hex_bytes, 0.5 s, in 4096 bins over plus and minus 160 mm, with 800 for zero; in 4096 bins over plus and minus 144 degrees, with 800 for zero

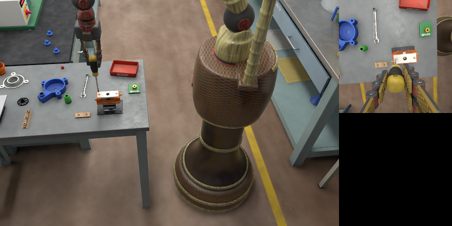R -299 840 1054, -2 100 1, 100 2 5, 31. Base. Camera 1974, 1 74 67, 100 -2 0

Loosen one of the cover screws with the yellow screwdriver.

7E08328007F1803B92FF7800800800
